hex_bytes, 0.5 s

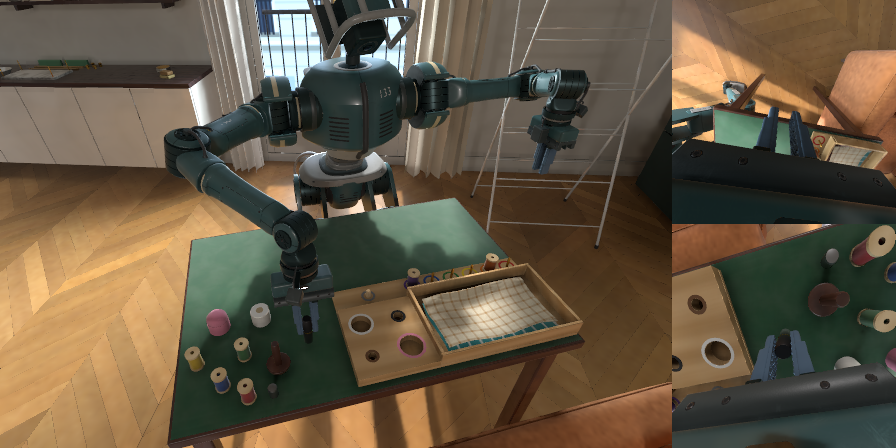R -73 603 464, 4 98 -20, -98 -1 -22, 18. L 516 482 857, 1 100 -1, 23 -1 -97, 16. Base. Camera 666, -2 61 80, 100 3 0

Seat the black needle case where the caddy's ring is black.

84F60C64E8227FF729DB7800800800800800800DAE800800800
